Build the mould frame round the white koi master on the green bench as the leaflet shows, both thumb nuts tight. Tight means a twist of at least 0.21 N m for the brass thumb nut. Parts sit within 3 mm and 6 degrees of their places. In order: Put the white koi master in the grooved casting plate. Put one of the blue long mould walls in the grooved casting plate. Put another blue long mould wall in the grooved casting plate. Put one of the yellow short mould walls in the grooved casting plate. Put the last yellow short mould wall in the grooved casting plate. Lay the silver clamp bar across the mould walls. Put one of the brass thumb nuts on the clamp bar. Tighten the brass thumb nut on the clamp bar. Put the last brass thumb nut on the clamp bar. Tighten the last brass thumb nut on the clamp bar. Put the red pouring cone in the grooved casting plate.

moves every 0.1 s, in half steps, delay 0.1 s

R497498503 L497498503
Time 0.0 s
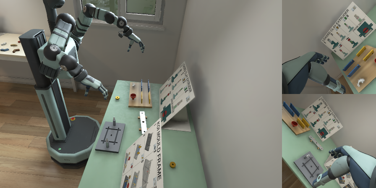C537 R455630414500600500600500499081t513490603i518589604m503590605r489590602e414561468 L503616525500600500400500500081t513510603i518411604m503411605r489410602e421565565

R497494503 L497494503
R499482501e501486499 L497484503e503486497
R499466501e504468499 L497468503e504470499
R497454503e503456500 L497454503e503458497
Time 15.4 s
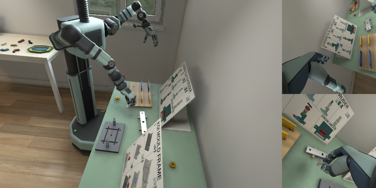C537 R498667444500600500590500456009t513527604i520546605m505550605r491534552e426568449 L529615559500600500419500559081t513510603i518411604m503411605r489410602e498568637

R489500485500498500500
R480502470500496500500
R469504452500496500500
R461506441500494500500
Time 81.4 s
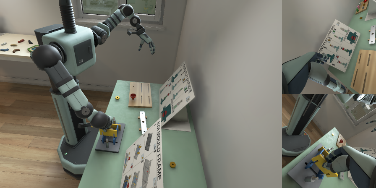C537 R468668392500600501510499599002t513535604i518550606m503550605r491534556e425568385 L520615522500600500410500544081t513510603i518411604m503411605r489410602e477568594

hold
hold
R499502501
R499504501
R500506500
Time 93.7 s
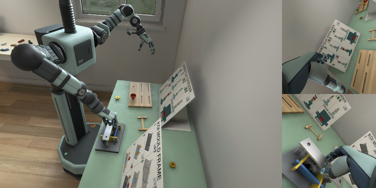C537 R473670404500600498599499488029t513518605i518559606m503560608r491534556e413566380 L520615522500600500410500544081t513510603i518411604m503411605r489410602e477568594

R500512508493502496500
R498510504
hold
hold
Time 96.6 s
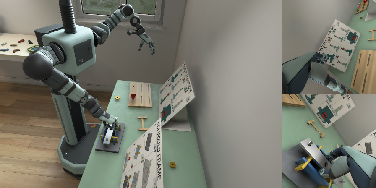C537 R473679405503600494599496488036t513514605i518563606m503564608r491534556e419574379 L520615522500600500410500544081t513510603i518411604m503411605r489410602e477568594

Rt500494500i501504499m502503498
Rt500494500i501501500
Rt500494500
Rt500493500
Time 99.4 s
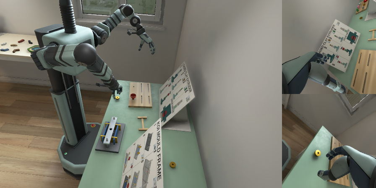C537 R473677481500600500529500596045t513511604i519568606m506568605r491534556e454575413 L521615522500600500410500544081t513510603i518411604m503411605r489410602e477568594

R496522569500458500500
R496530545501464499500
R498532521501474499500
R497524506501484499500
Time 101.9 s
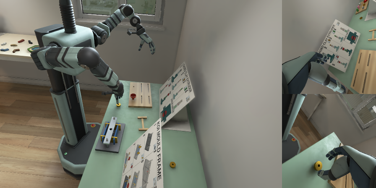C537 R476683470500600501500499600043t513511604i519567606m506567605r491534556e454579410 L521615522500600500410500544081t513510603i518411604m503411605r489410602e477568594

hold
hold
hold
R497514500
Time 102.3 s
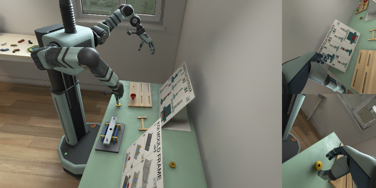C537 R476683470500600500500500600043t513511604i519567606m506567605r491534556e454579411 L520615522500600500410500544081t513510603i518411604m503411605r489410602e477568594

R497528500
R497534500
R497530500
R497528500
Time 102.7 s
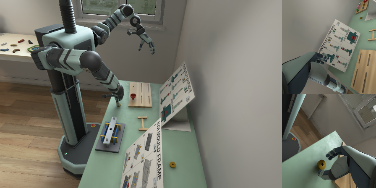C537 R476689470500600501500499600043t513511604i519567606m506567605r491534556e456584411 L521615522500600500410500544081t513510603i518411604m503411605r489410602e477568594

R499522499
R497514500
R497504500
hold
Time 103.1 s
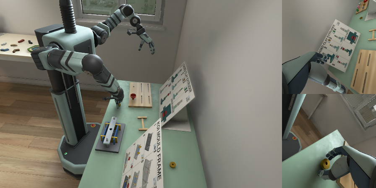C537 R476693470500600500500500600043t513511604i519567606m506567605r491534556e456587412 L520615522500600500410500544081t513510603i518411604m503411605r489410602e477568594

hold
Rt501509500i499497500m498497501
hold
Rt501508500
Rt500506500i500497501m499497501
Rt500504500m499497501
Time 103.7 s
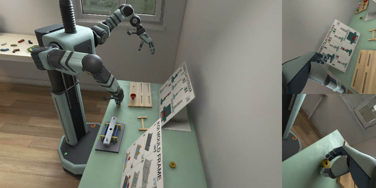C537 R476693470500600501500499600032t514520605i519564606m504564606r491534556e456587412 L520615522500600500410500544081t513510603i518411604m503411605r489410602e477568594

hold
Ri500497500m500497500
Rm500496500
Ri500497500
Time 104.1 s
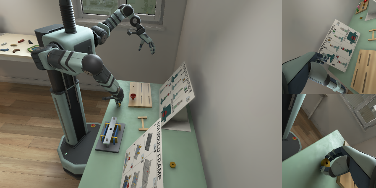C537 R476693470500600501500499600026t514522605i519561607m503561607r491534556e456587412 L520615522500600500410500544081t513510603i518411604m503411605r489410602e477568594

Rm500496500
Ri500497500m500496500
Rt500503499
Ri499497500
R499494499t499505499
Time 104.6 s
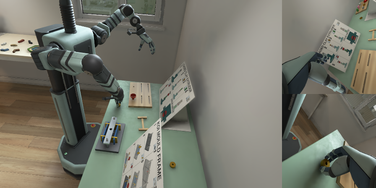C537 R476693470500600501500499600024t514522605i519559607m503558608r491534556e456587412 L520615522500600500410500544081t513510603i518411604m503411605r489410602e477568594

R499488499t499506499
R497482500
R497476500500498500500
R497464500500494500500
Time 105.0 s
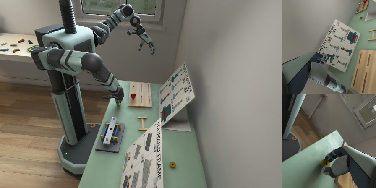C537 R476689470500600500500500600024t513522605i518559607m503559608r491534556e456584412 L521615522500600500410500544081t513510603i518411604m503411605r489410602e477568594

R499450499500488500500
R499430499500482500500
R496418493500476500500
R495416472499470499500e472436493
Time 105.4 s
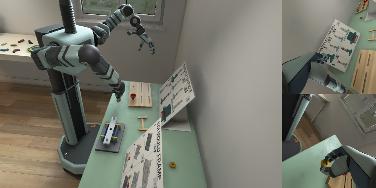C537 R476676470500600500488500599024t513522605i518559607m503559608r491534556e453573413 L521615522500600500410500544081t513510603i518411604m503411605r489410602e477568594

R495426445500464500500
R493450413500462500500
R494476394500464500500
R491492385499468501500
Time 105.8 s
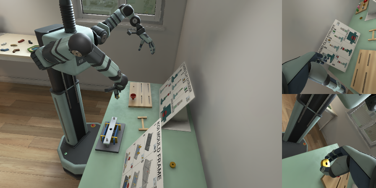C537 R475665454500600500463500593024t513522605i518559607m503559608r491534556e446564409 L520615522500600500410500544081t513510603i518411604m503411605r489410602e477568593

R493496384497468500500
R493496387499468499500
R491496385500468500500
R490496384500468500500
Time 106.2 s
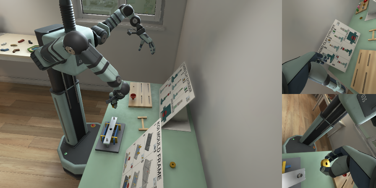C537 R473664430500600501443500582024t513522605i518559607m503559608r491534556e444562407 L520615522500600500410500544081t513510603i518411604m503411605r489410602e477568594

R491496385497466500500
R493496387497466500500
R491496388500468500500
R491496388500470500500
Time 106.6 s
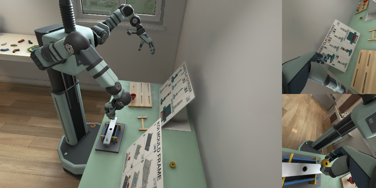C537 R472663406500600501425500566024t513522605i518559607m503559608r491534556e446564408 L521615522500600500410500544081t513510603i518411604m503411605r489410602e477568594

R491498391499470499500e521536505
R492506409499470501500e524546502
R494516432500474503500e521554494
R497526462501480501500
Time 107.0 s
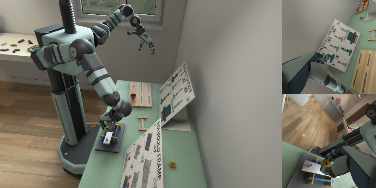C537 R471664387499600501413499549024t513522605i518559607m503559608r491534556e450572408 L520615522500600500410500544081t513510603i518411604m503411605r489410602e477568594

R496530481503486503500
R496520496
hold
hold
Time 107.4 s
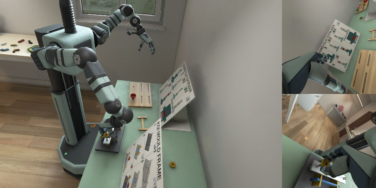C537 R470669385497600502410497544024t513522605i518559607m503559608r491534556e452577407 L521615522500600500410500544081t513510603i518411604m503411605r489410602e477568594

hold
hold
hold
R500504494503500500500
R503506489504500499500
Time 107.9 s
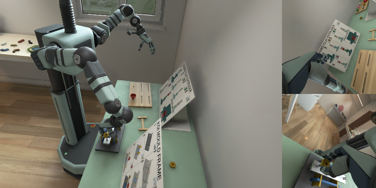C537 R471669385497600503410496544024t513522605i518559607m503559608r491534556e451578407 L520615522500600500410500544081t513510603i518411604m503411605r489410602e477568594

R500506489
hold
hold
hold
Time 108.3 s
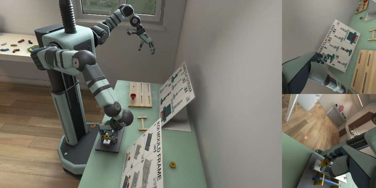C537 R471670383498600504410496544024t513522605i518559607m503559608r491534556e451580405 L520615522500600500410500544081t513510603i518411604m503411605r489410602e477568594

hold
hold
R497500500501500501500e499518490
R497502500
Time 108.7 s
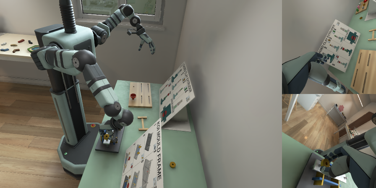C537 R471670383498600504410496544024t513522605i518559607m503559608r491534556e451580404 L520615522500600500410500544081t513510603i518411604m503411605r489410602e477568594

R497506500501500501500
R497506503
R496508501
R497508500
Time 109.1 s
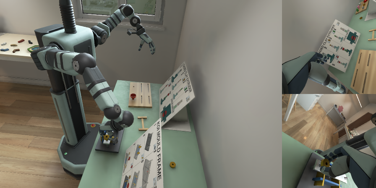C537 R471671383497600505410495544024t513522605i518559607m503559608r491534556e451582404 L520615522500600500410500544081t513510603i518411604m503411605r489410602e477568594

R497508500
R497506500
R497506500
R497508500
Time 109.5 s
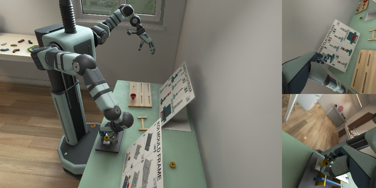C537 R471673383497600505410495544024t513522605i518559607m503559608r491534556e451584404 L520615522500600500410500544081t513510603i518411604m503411605r489410602e477568594

hold
hold
hold
R496500501494522497500
R497500503490546495500
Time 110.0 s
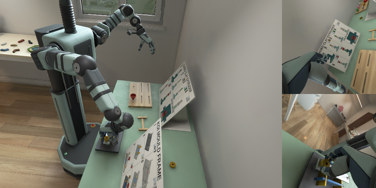C537 R471674383497600504411495545024t513522605i518559607m503559608r491534556e451584403 L520615522500600500410500544081t513510603i518411604m503411605r489410602e477568594

R496500501492576497500
R494498500496600498500
R496498498500610500500t501501500
R496498498501612499500
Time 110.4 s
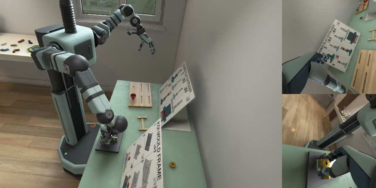C537 R471674384500600500451500587023t511523604i518559607m503558608r491534556e439580391 L521615522500600500410500544081t513510603i518411604m503411605r489410602e477568594

R497498500501612499500t502502500
R499496499500612500500t502503500
R500496500500614500500t503505499
R500498500500612500500t503505499
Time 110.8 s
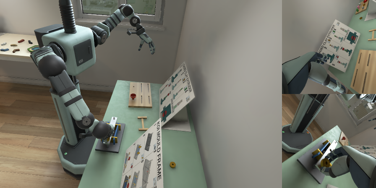C537 R471674384499600500529500596024t512522605i518560607m503558608r491534556e422574381 L520615522500600500410500544081t513510603i518411604m503411605r489410602e477568594

R499498499501610499500
R500496500501610499500
R500496500500614500500
R500498500500612500500t500501500
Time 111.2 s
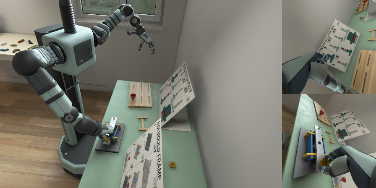C537 R471674384500600501589500545023t514522605i518560607m503557608r491534556e408569377 L520615522500600500410500544081t513510603i518411604m503411605r489410602e477568594

R501498501499612499500m500498500
R503498500499610499500t500503499e526488514
R503498500500598500500t500505499e549492520
R501498501500586500500t501507499
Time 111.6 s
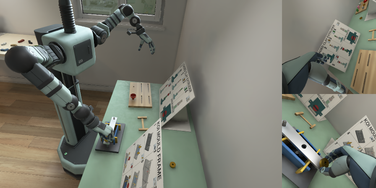C537 R471674384500600501595500469024t512520605i518558607m503556608r491534556e411567379 L520615522500600500410500544081t513510603i518411604m503411605r489410602e477568593

R501498501500580500500t502509498i500497500
R503500500500578500500
R504500502500578500500
R504500502500584500500
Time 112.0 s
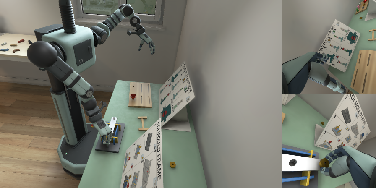C537 R470674384500600501562501422024t511520605i518558607m503555608r491534556e430565390 L520615522500600500410500544081t513510603i518411604m503411605r489410602e477568593

R504500499499598501500t502505500m500499500
R503500497499610501500t503508499
R503500497499614501500t504511499m500498500
R500502497501614501500t505513498i500498500
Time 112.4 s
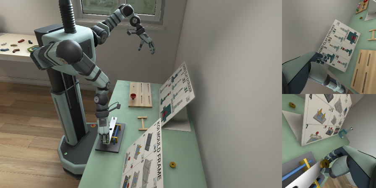C537 R471674384500600500497500400024t511520605i518557607m503556608r491534556e445570401 L520615522500600500410500544081t513510603i518411604m503411605r489410602e477568593

R497504497501614501500t506513497i500497499e541538538
R497504497501604501500t506512497m500497499e538530544
R499502496501578501500t505511497
R499502496500550500500t505511497
